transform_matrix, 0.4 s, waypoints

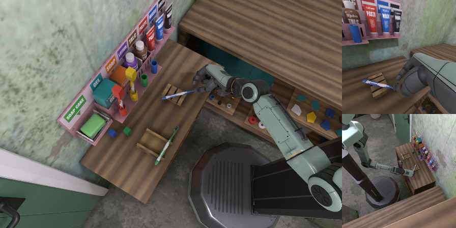R 392 -319 816, 51 9 -85, 30 -95 9, 2, tips 19 41 149, 21 71 150, 8 52 89, -13 48 79. Camera 504 155 1654, -3 -37 -93, -99 -11 7
matrix: 0.804 0.303 0.512 0.392 0.303 -0.949 0.086 -0.319 0.512 0.086 -0.855 0.816; gripper: 0.002; thumb: 0.019 0.041 0.149; index: 0.021 0.071 0.150; middle: 0.008 0.052 0.089; ring: -0.013 0.048 0.079

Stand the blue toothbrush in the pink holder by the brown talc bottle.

matrix: 0.806 0.304 0.508 0.403 0.311 -0.948 0.074 -0.316 0.503 0.098 -0.858 0.774; thumb: 0.019 0.042 0.149; index: 0.021 0.072 0.150
